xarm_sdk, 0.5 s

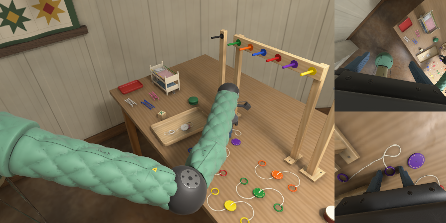R 694 -769 12, 0 0 -100, -81 -59 0, 46. L 805 -2 606, 0 0 -100, 0 -100 0, 110. Camera -134 -871 781, 72 33 -61, 34 -93 -10
right.set_servo_cartesian([694.0, -769.2, 12.0, 180.0, -0.1, -53.6])
right.set_gripper_position(354)
left.set_servo_cartesian([805.4, -2.4, 605.6, -179.9, 0.1, 0.0])
left.set_gripper_position(850)

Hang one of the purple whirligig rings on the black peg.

right.set_servo_cartesian([694.8, -768.8, 12.5, 180.0, 0.1, -53.6])
right.set_gripper_position(45)
left.set_servo_cartesian([806.4, -3.0, 605.2, -179.9, 0.0, 0.0])
